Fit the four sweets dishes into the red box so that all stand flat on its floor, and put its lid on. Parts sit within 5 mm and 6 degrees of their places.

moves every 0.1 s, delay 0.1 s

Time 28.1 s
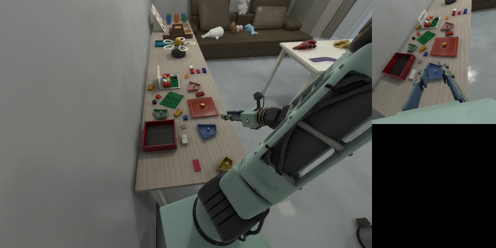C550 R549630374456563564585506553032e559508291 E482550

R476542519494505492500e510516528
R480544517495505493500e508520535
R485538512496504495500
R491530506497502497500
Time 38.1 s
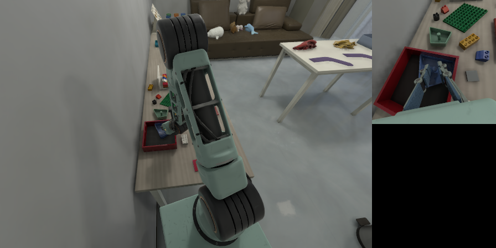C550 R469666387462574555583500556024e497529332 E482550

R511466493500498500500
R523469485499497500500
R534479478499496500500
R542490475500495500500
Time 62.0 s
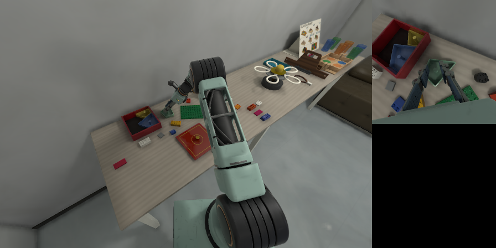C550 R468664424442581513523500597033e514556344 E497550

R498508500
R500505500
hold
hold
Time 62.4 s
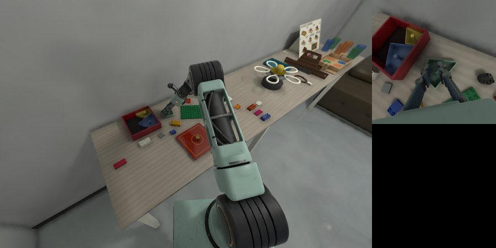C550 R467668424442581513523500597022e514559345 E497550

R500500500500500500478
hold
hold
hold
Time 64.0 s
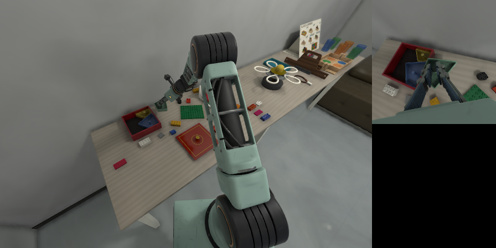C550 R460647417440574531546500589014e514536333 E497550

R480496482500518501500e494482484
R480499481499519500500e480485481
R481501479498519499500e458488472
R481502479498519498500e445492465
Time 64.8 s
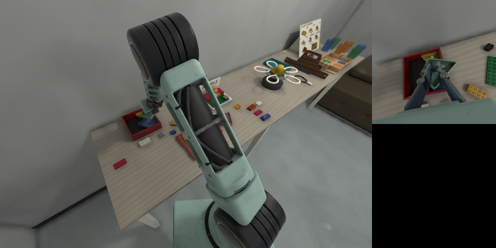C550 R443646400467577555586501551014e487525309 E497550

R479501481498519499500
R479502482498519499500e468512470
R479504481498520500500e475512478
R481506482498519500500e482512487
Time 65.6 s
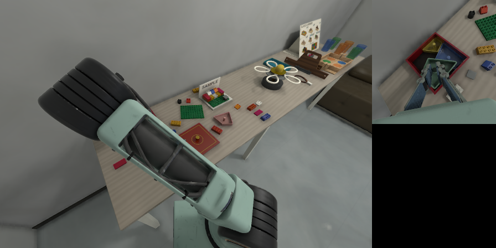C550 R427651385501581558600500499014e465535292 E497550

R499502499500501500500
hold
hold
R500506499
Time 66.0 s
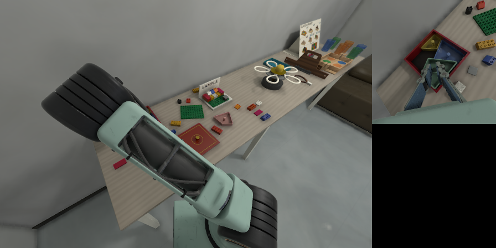C550 R426653384503581558600500495014e464536293 E497550

R500511499500501500500e497506503
R499514499e496508504
R499513498e496508503
R500513498e495508501
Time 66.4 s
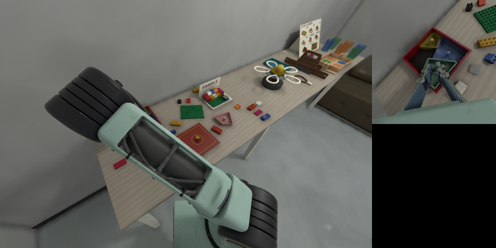C550 R426657384504581558600500494014e463539294 E497550

R500514498
R500514499
R499513499
R500513499
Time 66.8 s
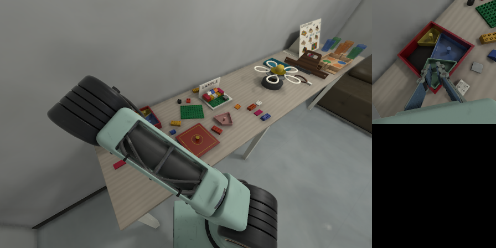C550 R426663383504581558600500494014e460542294 E497550

R500512499
R500507500
hold
hold
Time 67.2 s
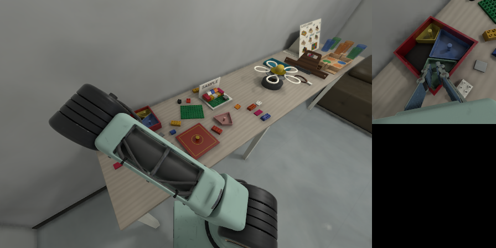C550 R426667383503581558600500494014e458546294 E497550

R500502500500500501510
hold
hold
hold
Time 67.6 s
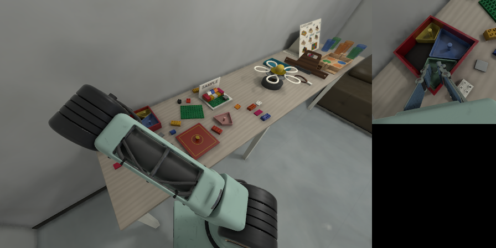C550 R426668383503581558600501494024e458546294 E497550

R501494500
R500485500
R505474501500502500509
R514467502500506500500
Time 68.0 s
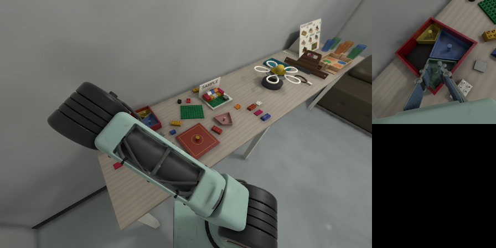C550 R426665383503581558600501494024e459544294 E497550

R526469504499511499500
R536480507499515499500
R543490509500518499500
R544496508500519500500e508495509
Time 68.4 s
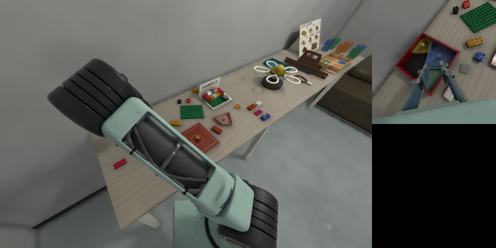C550 R436653385512582557598500480033e466535295 E497550

R543498508500519500500e508497511
R544499509500519499500e508499513
R544500508500518499500e511499516
R544500508500519500500e512500517
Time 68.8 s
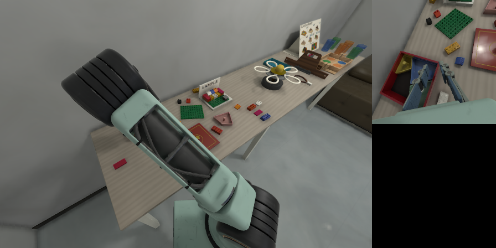C550 R455652388527581551589500454033e469534299 E497550

R544500508500519500500e511501517
R543500508500519500500e515501520
R544501508500519500500e515502521
R544500508500518500500e517502521
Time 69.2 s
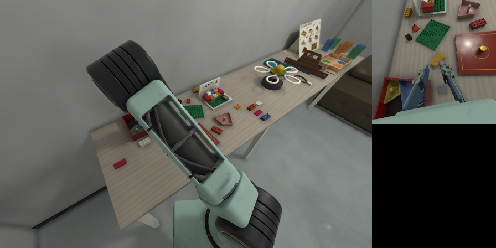C550 R474652391540581542572500431033e475533307 E497550

R544500508500518499500e518503522
R544500508500519500500e518504522
R544501508500519500500e521504523
R543500508500518500500e521505522
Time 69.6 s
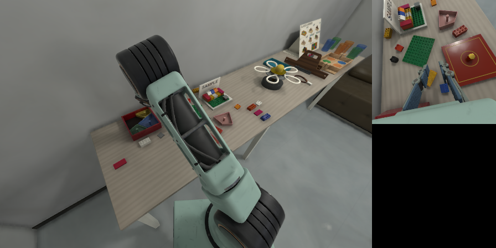C550 R493652394551581529550500414033e483534316 E497550

R543500508500518500500e523507522
R543500507500518500500e525508522
R544500508500519500500e528508523
R544500508500519500500e528510523
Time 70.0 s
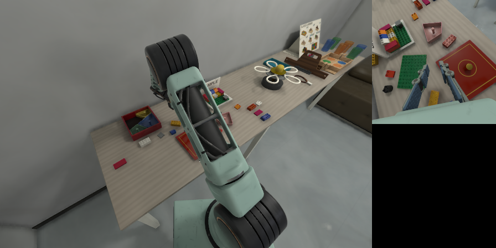C550 R512652397557581514525500403033e493537325 E497550

R544501508500518500500e530511522
R543501507500518500500e531513520
R543500507500518500500e533515520
R544500508500519500500e533517519
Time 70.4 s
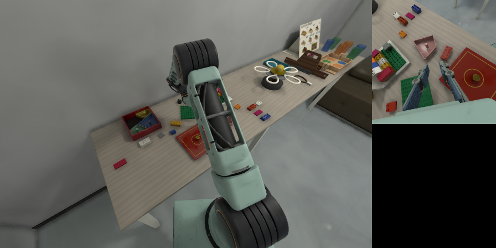C550 R530652400558581498497499400033e506542334 E497550

R543502508500518500500e533520518
R544505508500518500500e535524518
R541512507500517500500e536530518
R538521507500516500500e530537517
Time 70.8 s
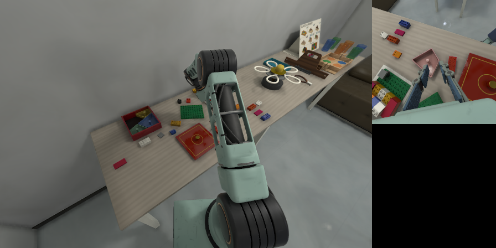C550 R549653404555581481469499405033e521550342 E497550

R529527505500512499500e519537513
R514525503501506499500
R504517501501502499500
R501507500
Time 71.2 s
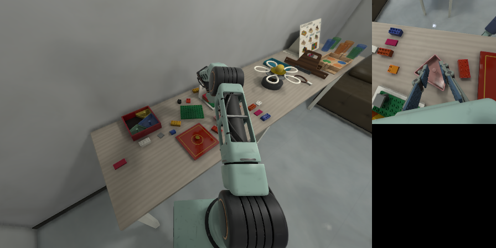C550 R561663406551581471453499412033e530565348 E497550

R500502500
hold
hold
hold
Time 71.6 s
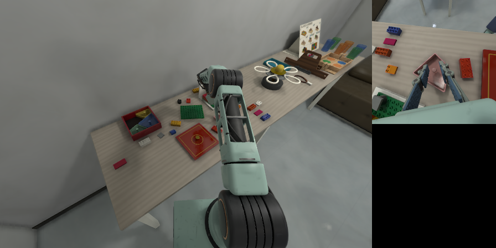C550 R561665406551581472452499412033e530567349 E497550

R502504501500500501500
R504508501500500501489
R503510501
R502508501
hold
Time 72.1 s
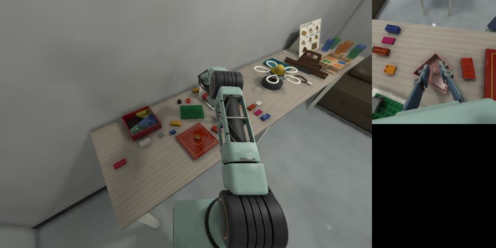C550 R562668406551581471452499412024e531569349 E497550

hold
R500500500500500500478
hold
hold
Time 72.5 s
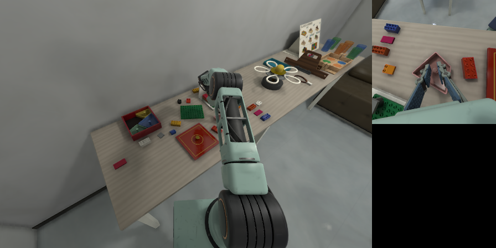C550 R562669406551581472452499412017e531570349 E497550

hold
R500498499
R500490499
R499478500500499500500
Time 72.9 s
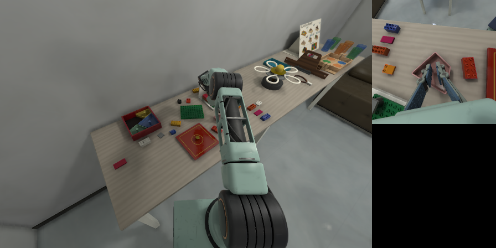C550 R562669406551581471452499412014e531569349 E497550

R495465501500496500500
R489458500500492499500
R482463499500487498500
R476475499499483498500
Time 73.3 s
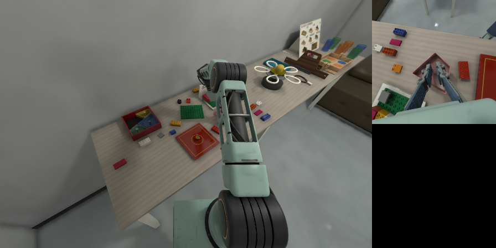C550 R560656406553581475458499409014e530558346 E497550

R473485499499482498500
R473490500499482498500
R474493500499481498500
R474495500500481498500
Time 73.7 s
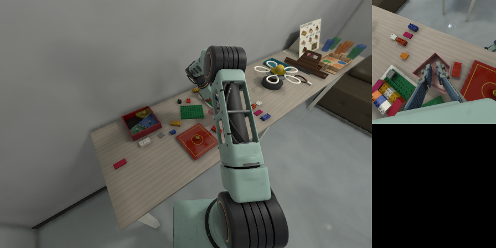C550 R550648406560579490484499401014e523546340 E497550

R474497499500481498500
R474498499500482498500
R474498500500482499500
R473498500500481499500
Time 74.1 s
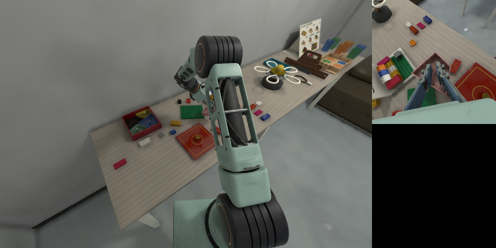C550 R539647406563577507512500401014e517538335 E497550

R474498500500481499500
R473499500500481499500
R474498500501482499500
R474499499501482499500
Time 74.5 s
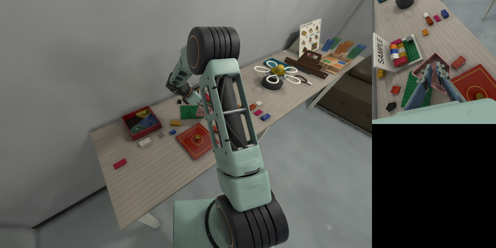C550 R527646406560576526540499408014e513533330 E497550

R474499499501481499500
R473499499500481499500e497491490
R473498500500481499500e498491491
R474498500501481499500e497491491
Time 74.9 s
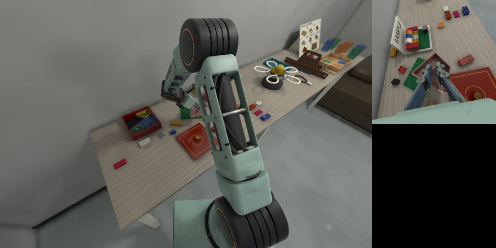C550 R516646406551575542564500423014e510528325 E497550

R473499500501481500500
R473500499500481500500
R473499500500481500500
R473499499500481500500
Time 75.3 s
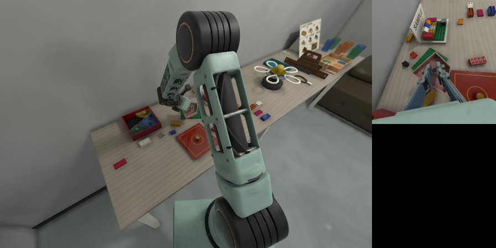C550 R505645406538574556583500444014e508525321 E497550

R473499499500481500500
R473499499501481500500
R474499499501481500500
R474500499500481500500
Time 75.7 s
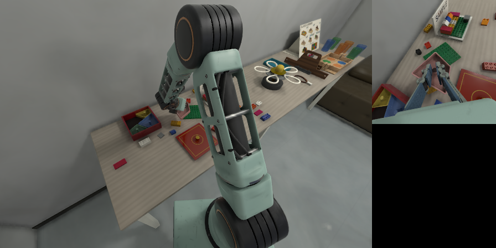C550 R493645406520573565595500470014e508522319 E497550

R474499500500481500500
R473499499500481500500
R473499499499481500500
R474499499499482501500
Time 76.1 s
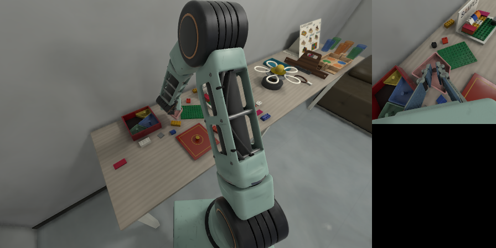C550 R481645406501573568600500499014e510521318 E497550

R473500500500481501500
R473500499500481500500
R473500499499481500500
R473500498499480500500
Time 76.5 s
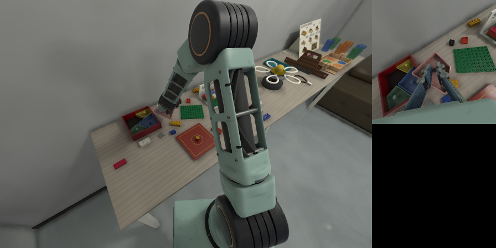C550 R469645406482574565596500526014e515522321 E497550

R474500499499480500500
R474500499499481500500
R473500499500481500500
R473500499500481500500
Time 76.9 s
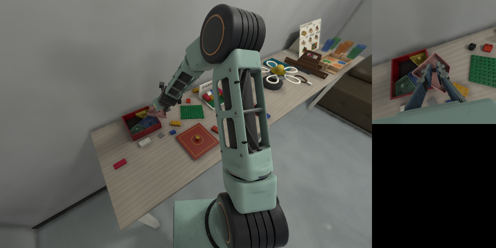C550 R458646405464575555585501553014e521525325 E497550

R473500499499481499500
R473500498499481499500
R473500498499481499500
R474500499499481499500
